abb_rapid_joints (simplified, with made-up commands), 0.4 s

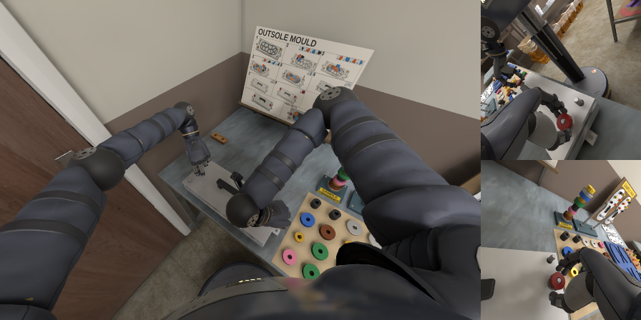R joints 87 18 -123 133 79 -102 -155, 280 -159 80, 0 0 -100, 8 -100 0, 39, tips 15 20 124, 23 74 126, 6 74 125, -10 40 66, -21 39 59. L joints 75 3 -89 40 108 -104 -132, 536 48 81, 0 -1 -100, 99 17 0, 26, tips 15 -26 124, 24 -67 126, 7 -67 126, -10 -43 56, -22 -42 51. Torso joints 726. Base. Head -14 52. Camera 123 -19 630, 60 -15 -79, -25 -97 0
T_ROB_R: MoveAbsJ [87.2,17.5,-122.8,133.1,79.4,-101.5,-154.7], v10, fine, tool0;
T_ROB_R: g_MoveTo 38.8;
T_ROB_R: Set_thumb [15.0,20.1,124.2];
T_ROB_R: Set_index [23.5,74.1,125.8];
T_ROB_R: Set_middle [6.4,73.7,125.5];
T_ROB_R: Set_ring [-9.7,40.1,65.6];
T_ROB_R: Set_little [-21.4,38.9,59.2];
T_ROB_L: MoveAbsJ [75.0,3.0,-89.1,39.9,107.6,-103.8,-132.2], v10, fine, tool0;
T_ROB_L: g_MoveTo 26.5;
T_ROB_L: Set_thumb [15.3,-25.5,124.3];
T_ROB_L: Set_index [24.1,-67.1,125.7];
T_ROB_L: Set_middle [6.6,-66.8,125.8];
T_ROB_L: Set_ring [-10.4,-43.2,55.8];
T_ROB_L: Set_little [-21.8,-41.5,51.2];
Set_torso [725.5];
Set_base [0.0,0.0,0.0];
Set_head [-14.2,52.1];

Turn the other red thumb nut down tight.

T_ROB_R: MoveAbsJ [87.2,17.2,-123.5,133.7,78.2,-101.6,-155.5], v10, fine, tool0;
T_ROB_R: g_MoveTo 37.5;
T_ROB_R: Set_thumb [15.1,22.1,124.2];
T_ROB_R: Set_index [23.5,71.6,125.8];
T_ROB_R: Set_middle [6.4,71.2,125.5];
T_ROB_R: Set_ring [-9.8,40.1,65.8];
T_ROB_R: Set_little [-21.0,38.8,59.3];
T_ROB_L: MoveAbsJ [75.2,2.2,-89.6,39.1,106.7,-104.8,-134.2], v10, fine, tool0;
T_ROB_L: g_MoveTo 11.6;
T_ROB_L: Set_thumb [15.1,-35.1,121.7];
T_ROB_L: Set_index [23.3,-61.3,124.5];
T_ROB_L: Set_middle [6.6,-61.6,124.1];
T_ROB_L: Set_ring [-10.6,-42.9,55.6];
T_ROB_L: Set_little [-21.2,-41.0,51.6];
Set_head [-14.1,52.0];
